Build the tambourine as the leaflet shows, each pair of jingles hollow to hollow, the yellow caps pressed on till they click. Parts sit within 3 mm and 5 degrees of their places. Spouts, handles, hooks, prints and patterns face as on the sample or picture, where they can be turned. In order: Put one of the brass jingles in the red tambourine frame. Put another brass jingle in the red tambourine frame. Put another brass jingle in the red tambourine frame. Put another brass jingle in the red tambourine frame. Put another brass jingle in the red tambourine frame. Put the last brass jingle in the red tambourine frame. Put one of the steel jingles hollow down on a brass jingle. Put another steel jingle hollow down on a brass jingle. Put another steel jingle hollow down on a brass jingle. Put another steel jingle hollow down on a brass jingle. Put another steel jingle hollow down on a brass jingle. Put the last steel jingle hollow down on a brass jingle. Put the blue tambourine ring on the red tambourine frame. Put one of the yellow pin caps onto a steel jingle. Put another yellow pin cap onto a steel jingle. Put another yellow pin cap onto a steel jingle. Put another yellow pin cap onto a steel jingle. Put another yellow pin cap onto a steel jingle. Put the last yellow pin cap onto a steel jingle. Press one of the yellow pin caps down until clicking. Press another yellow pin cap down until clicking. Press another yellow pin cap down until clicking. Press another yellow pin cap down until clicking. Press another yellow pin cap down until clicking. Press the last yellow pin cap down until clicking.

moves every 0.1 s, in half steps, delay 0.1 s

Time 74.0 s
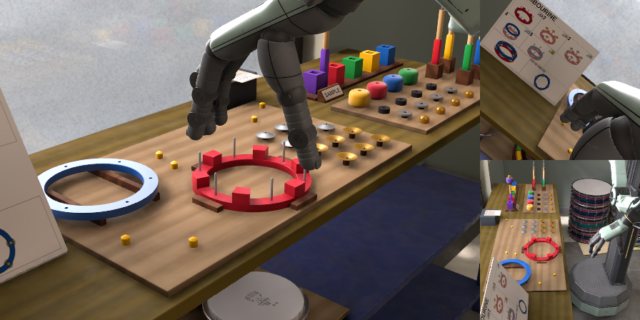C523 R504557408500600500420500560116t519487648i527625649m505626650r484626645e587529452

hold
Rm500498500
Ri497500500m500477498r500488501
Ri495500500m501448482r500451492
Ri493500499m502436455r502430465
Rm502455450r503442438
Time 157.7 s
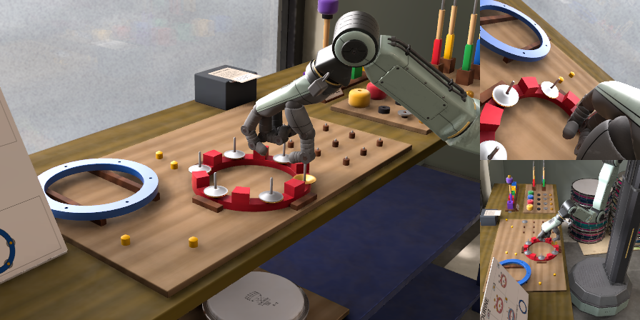C523 R520612525500600499417500556028t522523629i522589631m508552589r487548579e622598512

R524510608502492500500
R522510608500492500500
R522512608500492500500
R522512606502492502500
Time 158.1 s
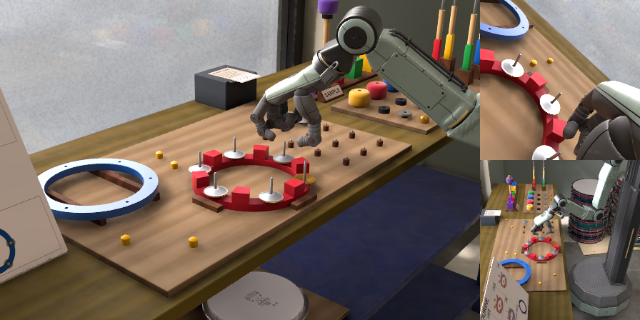C523 R525615549500600499414501550028t522523629i522589631m508552590r487548580e625598516

R522510606502494502500
R522510608502494500500
R522510608502492500500
R522510608502492500500
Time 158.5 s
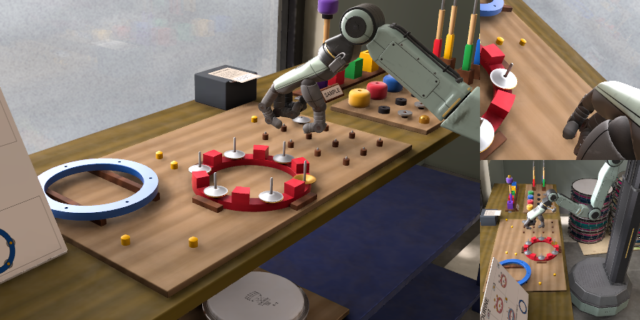C523 R530617573500600500411500545028t522523629i522589631m508552590r487548580e624598523

R522512606502490500500
R522512606500488500500
R521514600500492500500
R518520587
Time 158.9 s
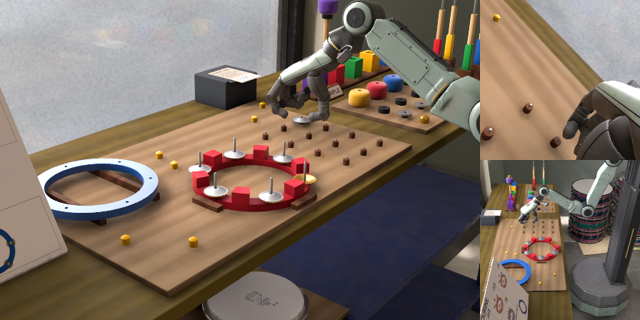C523 R535620597500600499407500537028t522523629i522589631m508552590r487548580e620595534

R510528551
R504530520
R500520502
R500506498
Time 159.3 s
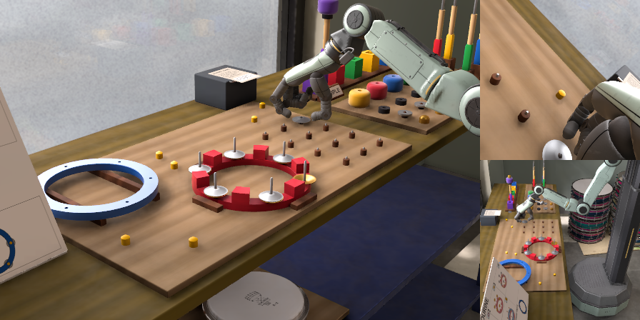C523 R538625610500600499407500536028t522523629i522589631m508552590r487548580e619593540

hold
hold
Rt500501500i500498500
R500500500t500504500i500495500
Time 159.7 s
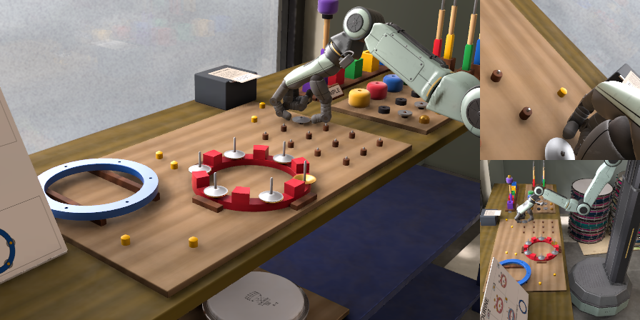C523 R538626610500600500407500536028t522523629i522589631m508552590r487548580e619593539

Rt500505500
Rt501505500i501495500
Ri501495500
Rt500498500i500499500
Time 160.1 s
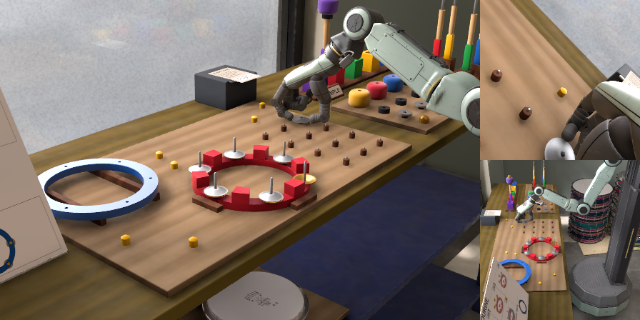C523 R538626610500600500407500536021t522528629i523583631m508552590r487548580e619593539

Rt500500499i500498499m500500498r500500499
Rt500502499i500497498m500500496r500500496
Rt500504499i501496498
R502494500m500500496r500500496
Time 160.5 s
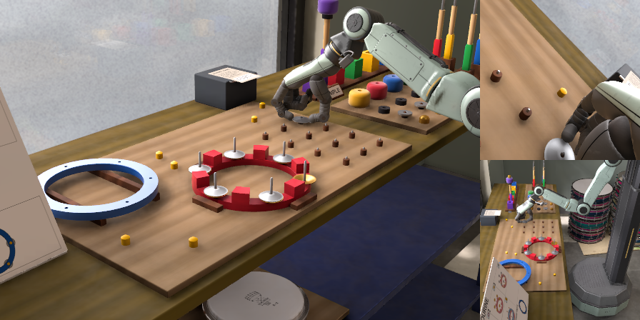C523 R537626610500600500407500536020t522528628i523582630m508552587r487548577e619593539

R500486498m500500496r500500497
R500472496i500496500m500500496r500500497
R498462486m500500496r500501497
R497462452
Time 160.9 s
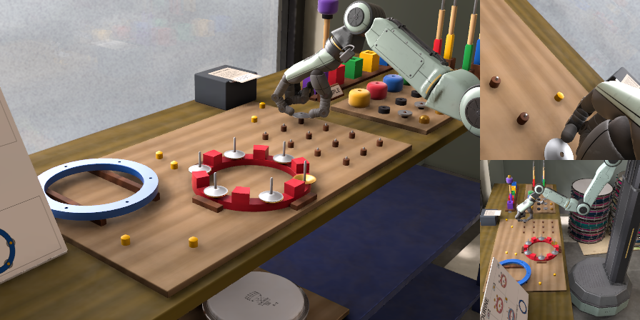C523 R538622609500600500407500537019t522529629i523582630m508552582r487549573e619593540

R495472418m500501497r500501498
R493482398
R492488394
R492490394
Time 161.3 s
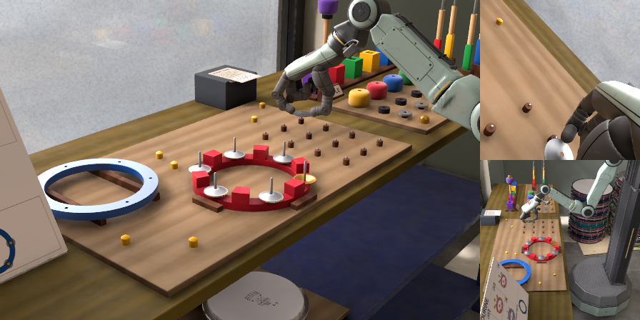C523 R536616591500600500407500537020t522529629i523582631m508553578r487550571e622596532

R494492396
R494492396
R492490394
R492490394
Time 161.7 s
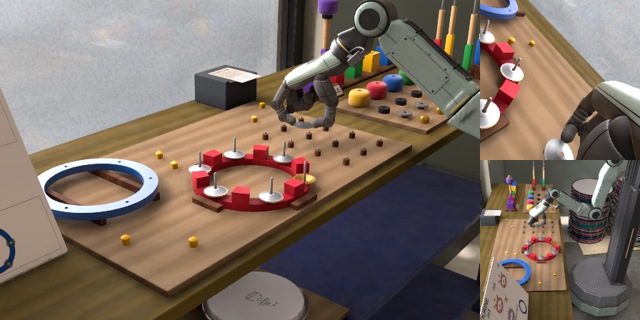C523 R535614568500600500407500537020t522529629i523582631m508553578r487550571e627598521

R492492394
R492492396i501496498r500501499
R492492396
R493492398
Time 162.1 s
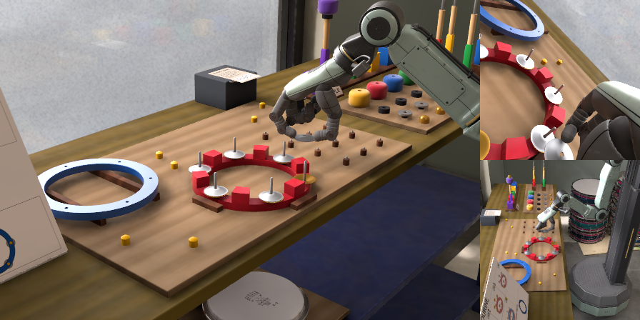C523 R533612544500600501407500537020t522529629i523582631m508553578r487550570e632599515

R495496404
R496504426
R496510450
R497508476
